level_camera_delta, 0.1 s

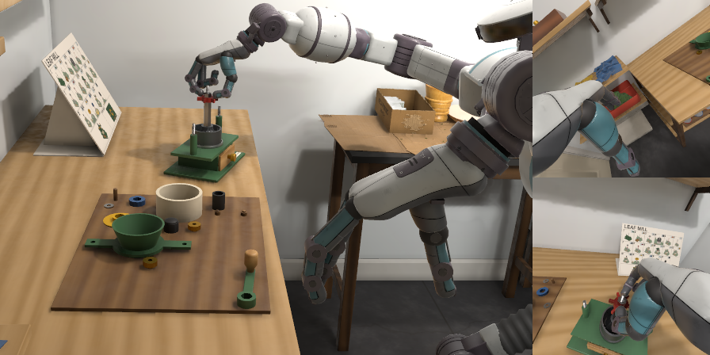R -132 474 1745, -15 93 -33, -95 -4 31, 13, tips 24 34 134, 26 79 136, 9 56 79. L 146 376 652, 0 100 0, 100 0 4, 119, tips 21 13 152, 30 -130 154, 6 -130 154. Base. Camera 665, 2 37 93, 100 -5 0

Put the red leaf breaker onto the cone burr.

R500531500499502498487t501512495i502486492m500500500 L500500500 B500500500
